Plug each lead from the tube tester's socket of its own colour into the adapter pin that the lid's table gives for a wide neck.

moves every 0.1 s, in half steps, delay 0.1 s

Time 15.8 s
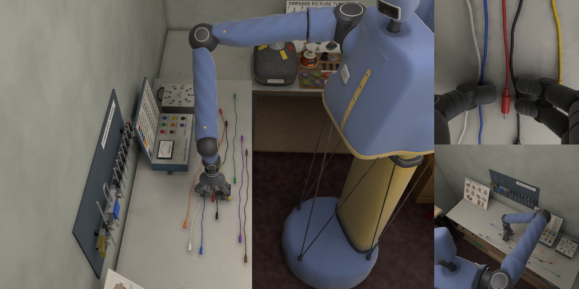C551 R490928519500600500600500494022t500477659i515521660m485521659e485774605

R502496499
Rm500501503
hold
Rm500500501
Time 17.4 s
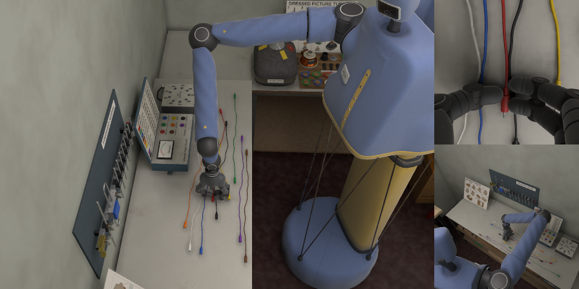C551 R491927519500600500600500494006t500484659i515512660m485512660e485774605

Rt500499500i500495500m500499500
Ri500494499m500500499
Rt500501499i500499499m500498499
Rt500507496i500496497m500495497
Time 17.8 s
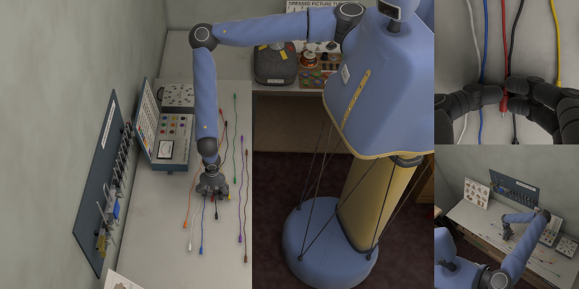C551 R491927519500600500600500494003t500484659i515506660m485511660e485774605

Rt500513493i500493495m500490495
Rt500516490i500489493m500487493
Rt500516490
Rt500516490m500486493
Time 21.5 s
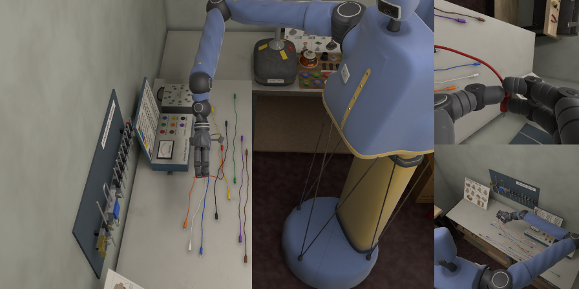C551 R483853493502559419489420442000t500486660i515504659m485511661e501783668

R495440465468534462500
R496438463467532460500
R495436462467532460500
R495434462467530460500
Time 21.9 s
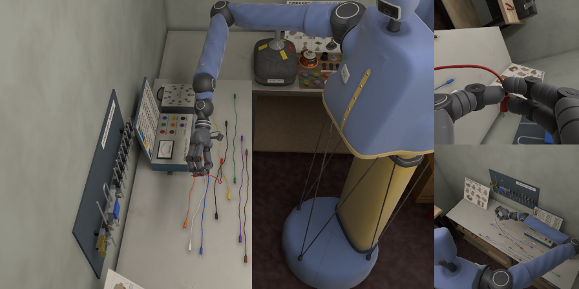C551 R481840486494540408453418467000t500486660i515504659m485511661e505792672

R497430461465526458500e514552495
R495426459464524459500e512550489
R495420459464522459500e510552483
R495416462467518464500e506544481
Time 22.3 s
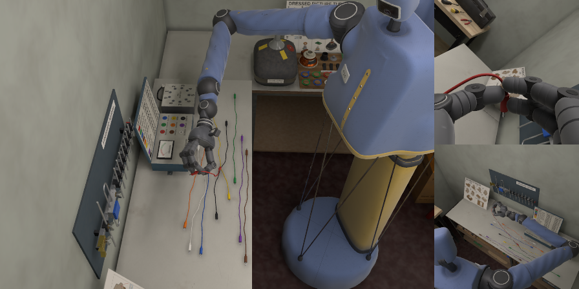C551 R478824478485520403426433498000t500486660i515504659m485511661e507802670

R496416466472514471500e501532477
R499418474483508483500e493506483
R501426480493504493500e487486485
R501440484e486478490
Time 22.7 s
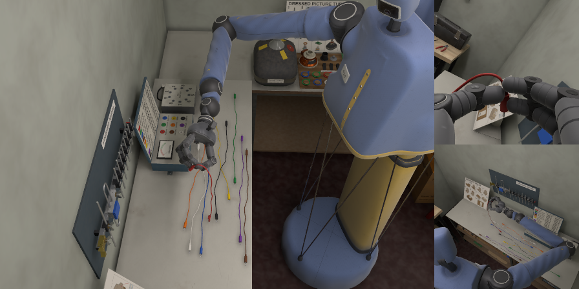C551 R477807472479507402415449514000t500486660i515504659m485511661e507808665

R502460489e491482494
R503480493500500503500e497492500
hold
hold
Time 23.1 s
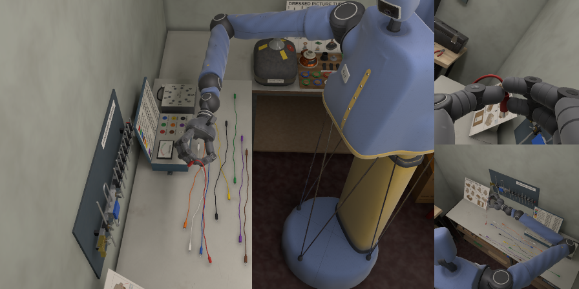C551 R476800470479507402416448515000t500486660i515504659m485511661e504804663

hold
hold
hold
hold
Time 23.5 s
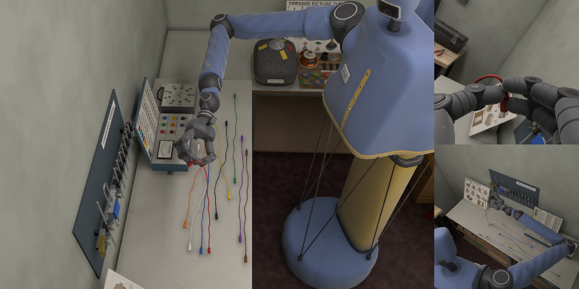C551 R476800470479507402416448515000t500486660i515504659m485511661e504804663

hold
hold
hold
hold
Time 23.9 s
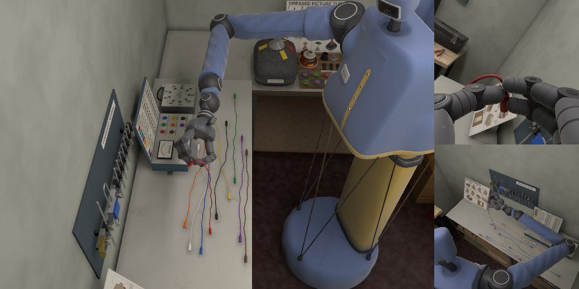C551 R476800470479507402416448515000t500486660i515504659m485511661e504804663

R502486499
R499472498499502498500
R490460500499504498500
R478456501500506500500
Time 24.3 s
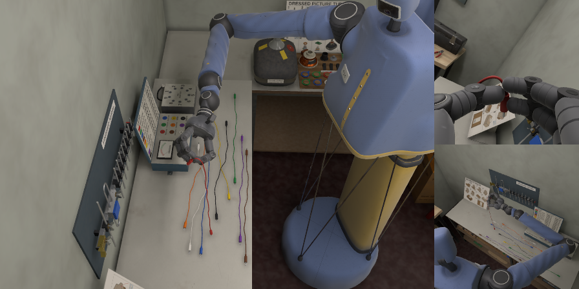C551 R476796470478506403416449516000t500486660i515504659m485511661e504803663

R457466501503512500500e492478499
R440482501502516499500e492484496
R428492502500518500500e495496493
R425498504500520500500e496500491
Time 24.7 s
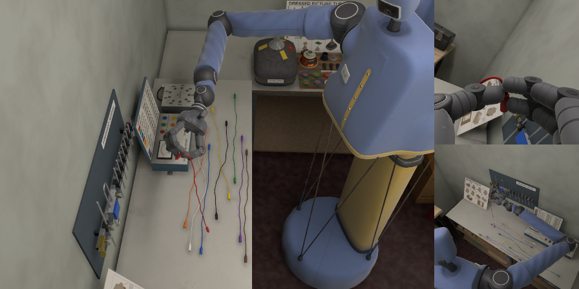C551 R465791471470507405417449523000t500486660i515504659m485511661e502799662

R427496505509526496500
R431494507517530490500
R434490507521536485500
R434494510522540482500e470444458
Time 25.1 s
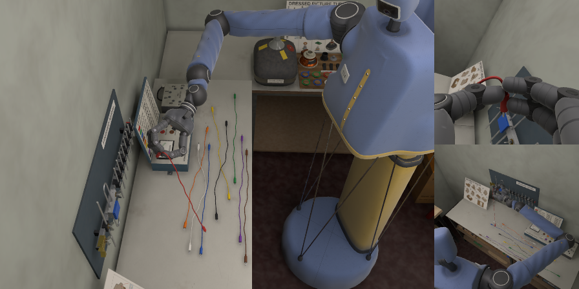C551 R448791473453516413420450534000t500486660i515504659m485511661e499795658

R433492509518540480500e469442449
R434492507515538480500e470448440
R431494507510534486500e478478442
R433496506505528494500e490526451
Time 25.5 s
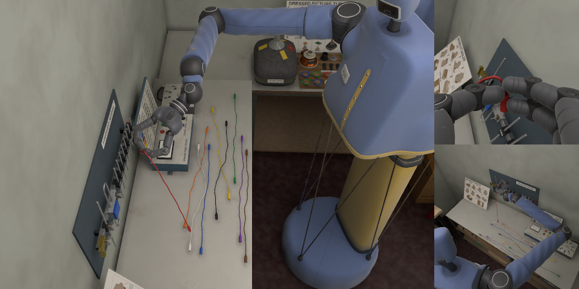C551 R432790476435532431425456550000t500486660i515504659m485511661e493784648

R447510515502518496500e504558470
R465522530497510495500e517568503
R490538551493504493500e527560542
R510550569490500490500
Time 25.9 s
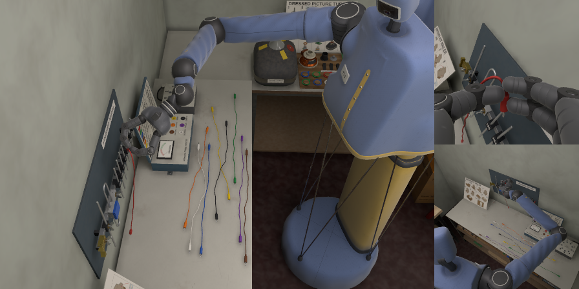C551 R421794481430534438429460558000t500486660i515504659m485511661e493793643

R521562585486500488500
R526570592484500484500e558550606
R526576595482500486500e566544610
R521574595482500486500
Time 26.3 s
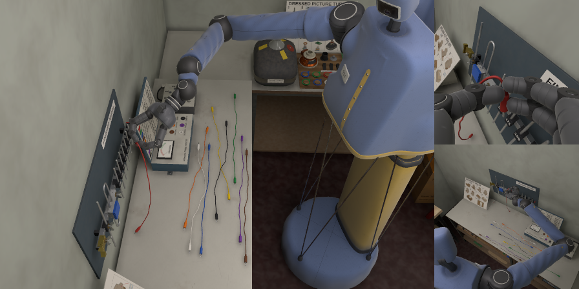C551 R425808500433535435426473562000t500486660i515504659m485511661e503803661

R522574597481500487500
R524572596482502488500e582536601
R523574599481504491500e585526599
R523572599481504494500e587520595
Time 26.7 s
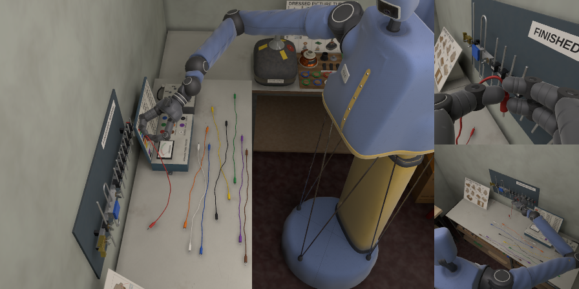C551 R430824520435532431425489565000t500486660i515504659m485511661e519811683

R522572600482504496500
R522572600483504497500
R520570601484504499500
R519570602486506500500e580498568
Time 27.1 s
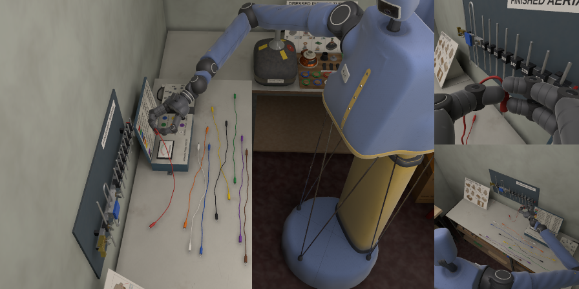C551 R434840543434526429427501568000t500486660i515504659m485511661e537815701

R516570602488506504500e572492560
R513572601489506505500
R511572602491504509500
R509572602493504507500
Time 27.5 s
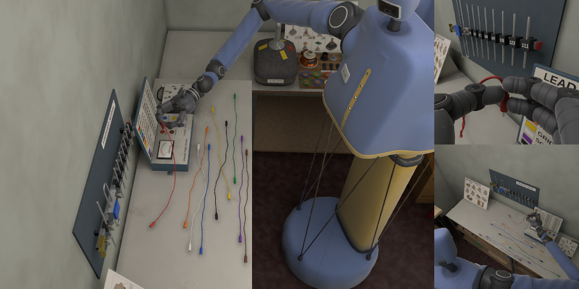C551 R437855565431519430430505571000t500486660i515504659m485511661e553814714

R505574600496504508500
R499576599497504510500e536502519
R491580595498504511500e527510510
R483584586500502510500e516522498
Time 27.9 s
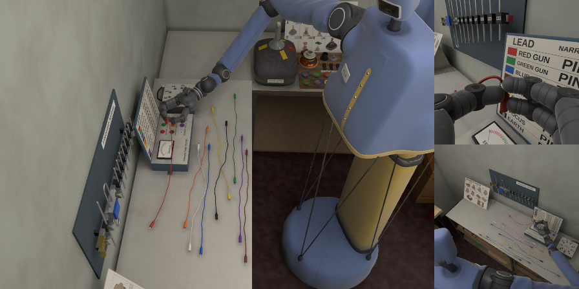C551 R437872587428512431431503572000t500486660i515504659m485511661e563813721

R474586570500502510500e507536485
R467582553500502507500
R466572532501502504500
R468558518
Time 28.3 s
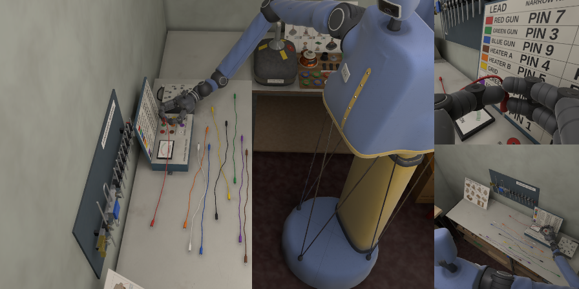C551 R431890601428508431431499573000t500486660i515504659m485511661e565819719

R477542506
R486526500
R494510499
hold
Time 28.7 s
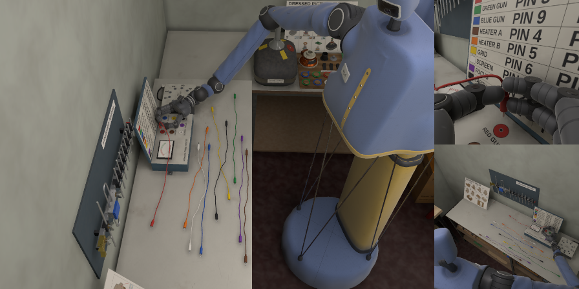C551 R426899603427507432431498573000t500486660i515504659m485510660e563827713

hold
hold
hold
hold
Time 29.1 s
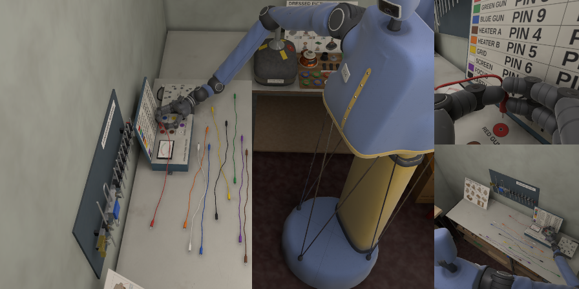C551 R426899603427508432432498573000t500486659i515504659m485510660e563827713

hold
hold
R503500500498498501500
R506504501
R507506503497500502500
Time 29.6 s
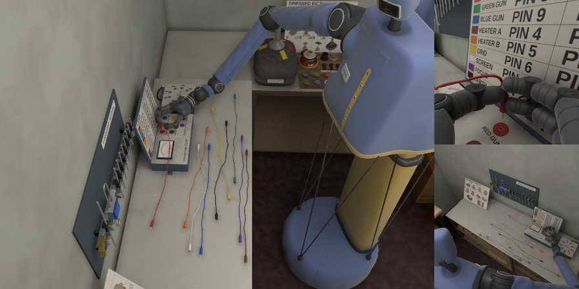C551 R426899603427507432432499573000t500486659i515504659m485510660e563827713

R510506503496500501500
R510506503496500501500
R508504504
R507504503497500502500
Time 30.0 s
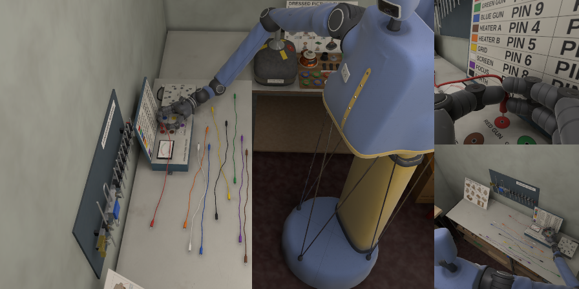C551 R427901604427505432432500573000t500486659i515504659m485510661e564829713

R502504499
R498506494
R497504492
R501506494
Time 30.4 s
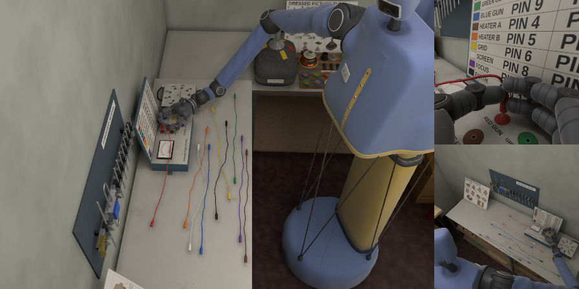C551 R427903604427503432432501573000t500486659i515504659m485510661e564831711

R503506498e493504493
R502508499
R500510497
R502510499
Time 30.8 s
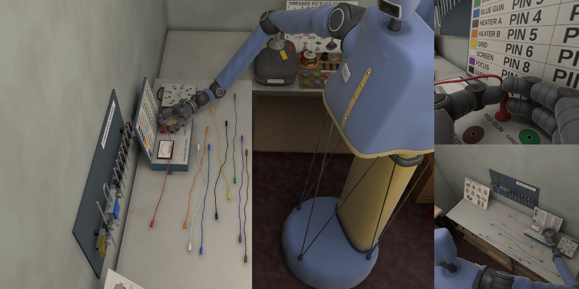C551 R427905603427504432432501573000t500486659i515504659m485510660e563832710

R502510499
R502512499
R502516499
R502516499
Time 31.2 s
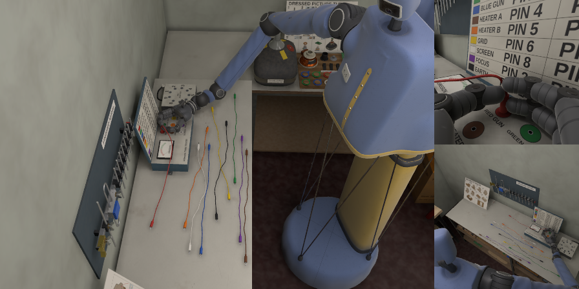C551 R427906604427503432432501573000t500486659i515504659m485510660e563833709

R502516499
R502518499
hold
R502498499
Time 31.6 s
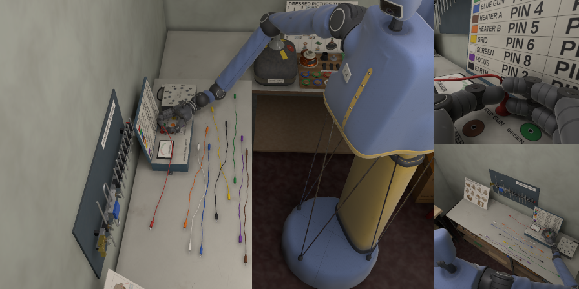C551 R427907603427504432432500573000t500486659i515504659m485510660e563834709

hold
hold
hold
hold
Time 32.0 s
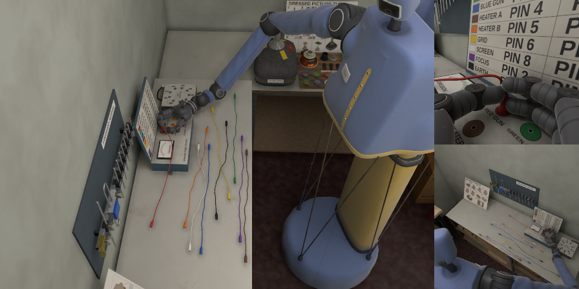C551 R427907604427504432432501573000t500486659i515504659m485510660e564833710

hold
R500496497t500515490i500492494m500487493
Rt500508494i500500497m500495496
Rt500496499i500512500m500506499
R503494500t500491501i500517501m500511500
R515490511t500490501i500516501m500512500
R531482522501498502500t500493500i500509501m500512501
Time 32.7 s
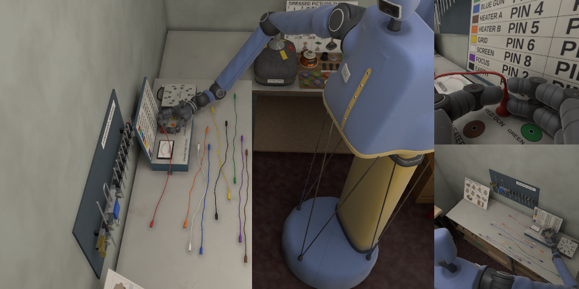C551 R427907603427504432432501573007t500483659i515513659m485513659e564833710

R555470525508492504500t500498499m500507501
R574458518516484506500m500501500
R584454497527474510500
R586460476535466515500m500498500e497410544
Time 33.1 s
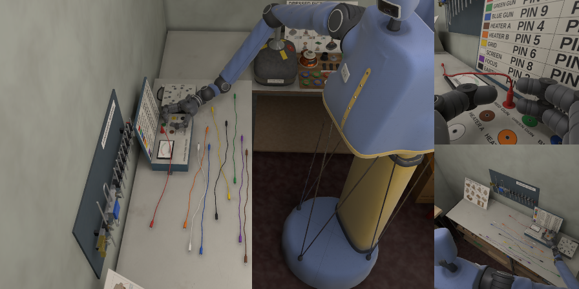C551 R438902608430507429428495569023t500477659i515521660m485524660e569824718

R575470461538460519500
R568478457538458522500
R561482454535456525500
R555486456535454525500
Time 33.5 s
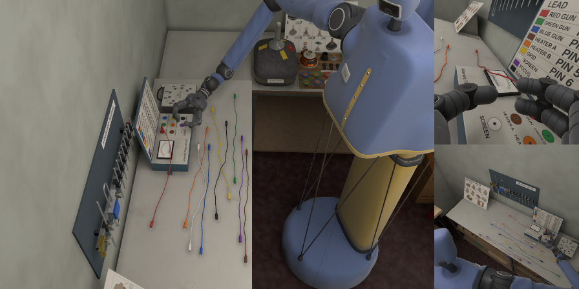C551 R454896601449519416416469545022t500477659i515521660m485522660e567807726

R550488457534454527500
R546488458531454530500
R544492459531454530500
R540492459529454531500
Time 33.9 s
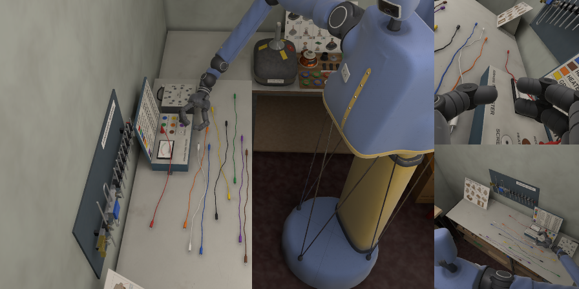C551 R465894592471532410416446508022t500477659i515521660m485522660e563800726

R537494459528452532500e454478481
R537494459528452532500e451482476
R534494458526452533500e453488475
R535496460526452533500e450492471
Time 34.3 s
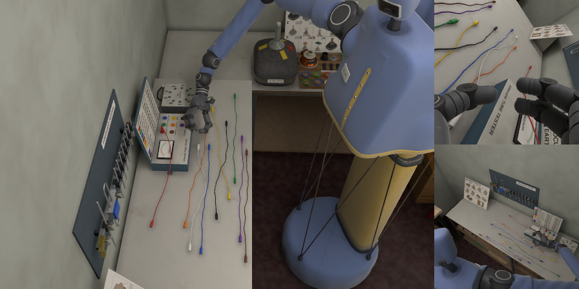C551 R473894584492545411435430470022t500477659i515521660m485522660e555796723

R535496460524452534500e448490468
R534496458523452533500
R534498458523452533500
R533498460522452534500
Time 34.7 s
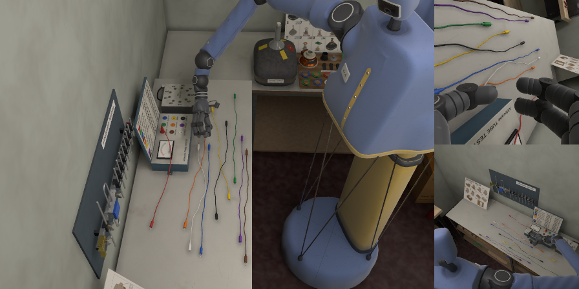C551 R481894576508560420469425441022t500477659i515521660m485522660e546794717

R533498460522452534500
R534500458522452531500
R533500460522450531500
R533500457521450529500e434486441
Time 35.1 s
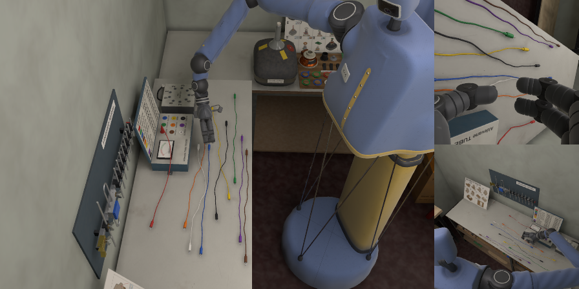C551 R488895569517574434510433427022t500477659i515521660m485522660e534792709

R533502457521450529500
R536504457521450529500
R536504457521450529500
R538504456521450529500
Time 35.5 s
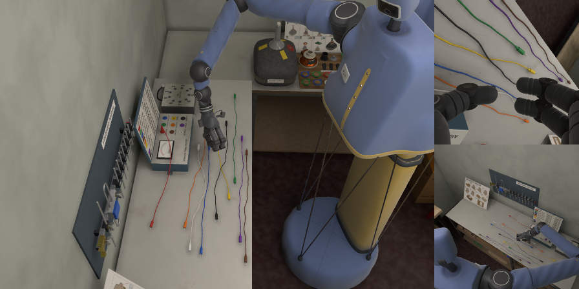C551 R494896561520586453550450430022t500477659i515521660m485522660e521790696

R536508455521450527500
R538508453523450525500e432488401
R540512452525450524500
R540512452525450524500
